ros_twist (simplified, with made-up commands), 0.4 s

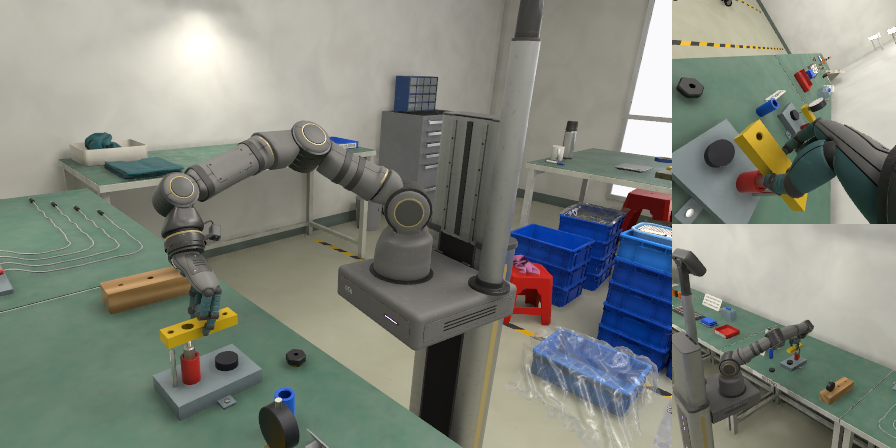R 560 90 924, 17 3 -99, -17 99 0, 16, tips 13 19 104, 13 58 105, 6 38 53. Base. Camera 744 762 1324, -52 -79 -32, -84 54 3

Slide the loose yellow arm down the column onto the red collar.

twist: {linear: {x: 0.000, y: -0.005, z: -0.014}, angular: {x: 0.00, y: 0.00, z: 0.00}}
gripper: {position: 0.001}
thumb: {thumb_x: 0.000, thumb_y: 0.000, thumb_z: 0.000}
index: {index_x: 0.000, index_y: 0.000, index_z: 0.000}
middle: {middle_x: 0.000, middle_y: 0.000, middle_z: 0.000}
cmd_vel: {linear: {x: 0.000, y: 0.000}, angular: {z: 0.000}}
